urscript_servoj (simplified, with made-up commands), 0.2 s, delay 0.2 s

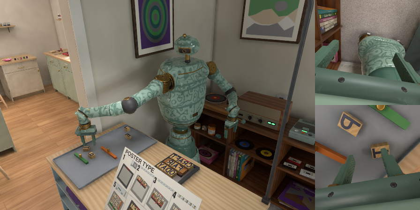R joints 83 71 114 71 62 95 49, -73 -737 922, 1 1 -100, -64 -77 -2, 53. L joints 25 43 -54 116 75 -110 92, 331 207 762, 0 0 -100, 0 -100 0, 110. Torso joints 339. Base. Camera 1102 -1137 1711, -70 57 -42, 65 76 -4
right: servoj([1.4497, 1.2446, 1.9881, 1.2315, 1.0764, 1.6564, 0.8474])
right: rq_move(132)
left: servoj([0.4428, 0.7519, -0.9460, 2.0295, 1.3089, -1.9137, 1.6032])
left: rq_move(0)
set_torso([0.339])
set_base([0.000, 0.000, 0.0000])

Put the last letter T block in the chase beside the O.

right: servoj([1.4223, 1.3457, 2.0577, 1.1036, 1.0345, 1.6141, 0.9349])
left: servoj([0.4430, 0.7516, -0.9467, 2.0302, 1.3085, -1.9153, 1.6050])
set_base([0.000, 0.000, 0.0002])
